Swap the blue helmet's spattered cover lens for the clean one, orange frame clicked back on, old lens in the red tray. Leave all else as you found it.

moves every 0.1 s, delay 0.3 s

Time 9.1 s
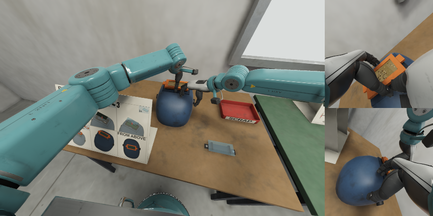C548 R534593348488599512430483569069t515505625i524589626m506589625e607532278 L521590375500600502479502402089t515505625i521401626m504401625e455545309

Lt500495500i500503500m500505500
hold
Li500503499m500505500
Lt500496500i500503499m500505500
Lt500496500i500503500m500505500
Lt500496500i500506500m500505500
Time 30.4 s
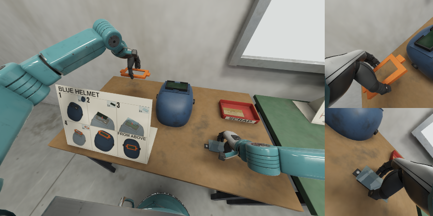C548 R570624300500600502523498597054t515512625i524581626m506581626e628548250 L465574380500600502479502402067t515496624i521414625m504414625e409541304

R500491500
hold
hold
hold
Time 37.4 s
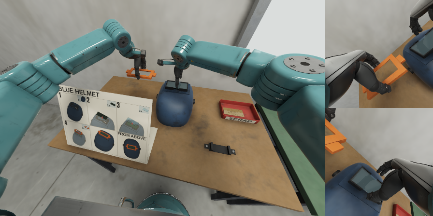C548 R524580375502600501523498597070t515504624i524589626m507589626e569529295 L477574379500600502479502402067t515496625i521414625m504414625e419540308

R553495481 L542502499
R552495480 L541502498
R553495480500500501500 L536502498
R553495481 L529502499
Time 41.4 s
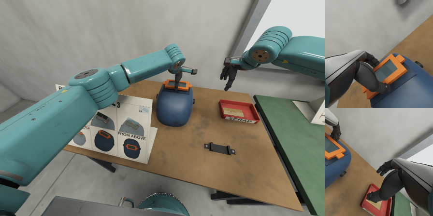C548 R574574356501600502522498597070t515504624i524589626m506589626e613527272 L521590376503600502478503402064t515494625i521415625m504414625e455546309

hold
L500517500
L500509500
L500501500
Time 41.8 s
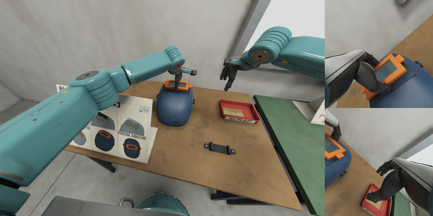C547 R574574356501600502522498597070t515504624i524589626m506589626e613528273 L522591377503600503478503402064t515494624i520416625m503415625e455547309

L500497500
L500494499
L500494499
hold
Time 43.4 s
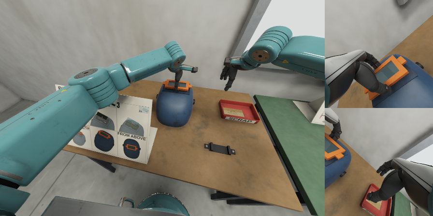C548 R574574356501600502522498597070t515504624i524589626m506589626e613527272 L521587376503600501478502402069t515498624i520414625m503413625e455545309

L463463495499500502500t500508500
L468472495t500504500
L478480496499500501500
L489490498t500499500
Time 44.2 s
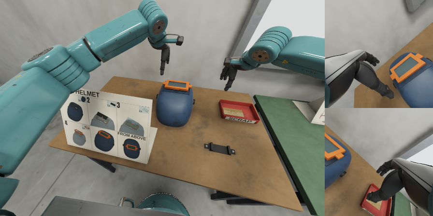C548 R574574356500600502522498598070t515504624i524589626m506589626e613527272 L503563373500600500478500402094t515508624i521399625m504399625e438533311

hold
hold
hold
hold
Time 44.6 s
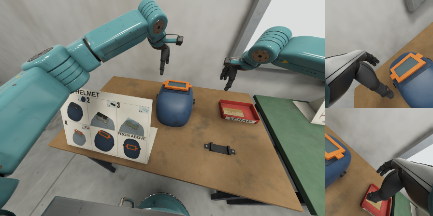C548 R574574356501600502522498597070t515504624i524589626m506589626e613527272 L503563373500600500478500402094t515508624i521399625m504399625e438533311

hold
hold
hold
hold
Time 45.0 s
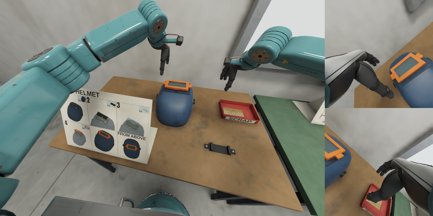C548 R574574356501600502522498597070t515504624i524589626m507589626e613527272 L503563373500600500478500402094t515508624i521399625m504399625e438533311

done
